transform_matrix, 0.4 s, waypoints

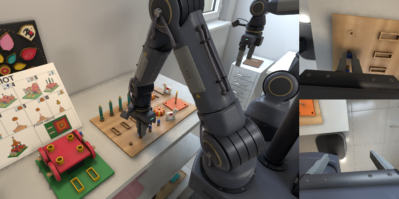R 251 -320 263, 0 0 -100, 0 -100 0, 110. L 399 187 40, 0 -1 -100, 100 1 0, 12. Base. Camera -23 580 600, 57 -59 -57, -71 -71 3
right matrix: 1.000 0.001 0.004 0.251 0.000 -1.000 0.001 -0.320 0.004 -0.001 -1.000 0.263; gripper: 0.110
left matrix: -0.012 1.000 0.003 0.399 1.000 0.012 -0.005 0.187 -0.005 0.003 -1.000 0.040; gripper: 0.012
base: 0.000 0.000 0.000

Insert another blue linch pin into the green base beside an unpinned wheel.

right matrix: 1.000 0.001 0.004 0.252 0.001 -1.000 0.000 -0.320 0.004 0.000 -1.000 0.263
left matrix: -0.012 1.000 0.004 0.399 1.000 0.012 -0.005 0.187 -0.005 0.004 -1.000 0.054; gripper: 0.000
